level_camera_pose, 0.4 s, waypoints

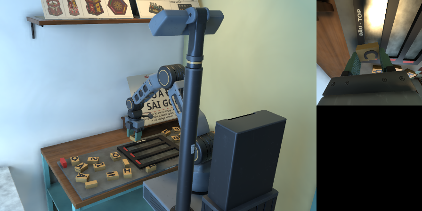R -103 701 1393, -2 100 4, 73 4 -68, 49. Base. Camera 790, 1 35 94, 100 -4 0
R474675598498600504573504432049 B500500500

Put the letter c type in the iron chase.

R497677612497600505562506422040
